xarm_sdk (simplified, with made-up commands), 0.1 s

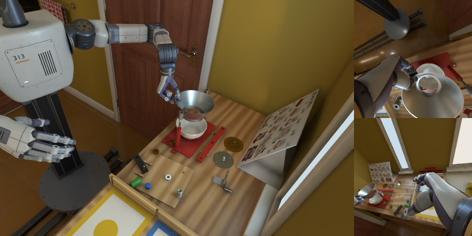R 543 -98 1227, -6 78 -62, 99 12 5, 96, tips 15 -12 123, 21 106 124, 4 106 125, -13 107 122, -28 104 102. L 479 410 1035, 62 29 -73, 62 39 68, 0, tips 15 -40 123, 22 -50 124, 6 -51 125, -10 -43 56, -22 -42 51. Base. Camera 1022 -182 1686, -48 54 -69, 69 72 8
right.set_servo_cartesian([543.1, -97.9, 1227.4, 175.8, -51.2, 100.0])
right.set_gripper_position(850)
right.move_thumb(14.9, -12.0, 123.1)
right.move_index(21.1, 105.6, 124.2)
right.move_middle(3.9, 106.3, 125.3)
right.move_ring(-12.6, 106.7, 121.6)
right.move_little(-28.1, 104.4, 102.2)
left.set_servo_cartesian([479.2, 410.5, 1035.3, 136.7, 3.8, 118.7])
left.set_gripper_position(0)
left.move_thumb(14.5, -39.6, 122.7)
left.move_index(22.4, -50.4, 124.0)
left.move_middle(5.6, -50.9, 124.6)
left.move_ring(-10.0, -42.9, 56.0)
left.move_little(-21.8, -41.5, 51.0)
base.move(0.0, 0.0, 0.0)

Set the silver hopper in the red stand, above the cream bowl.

right.set_servo_cartesian([542.8, -98.2, 1227.6, 175.8, -51.2, 100.1])
left.set_servo_cartesian([479.6, 409.6, 1030.5, 135.6, 1.8, 118.7])
left.move_thumb(19.5, -79.7, 97.7)
left.move_index(18.6, -31.4, 113.8)
left.move_middle(3.6, -25.0, 103.8)
left.move_ring(-10.1, -43.2, 55.8)
left.move_little(-21.2, -40.6, 51.7)
base.move(0.0, -0.2, 0.0)
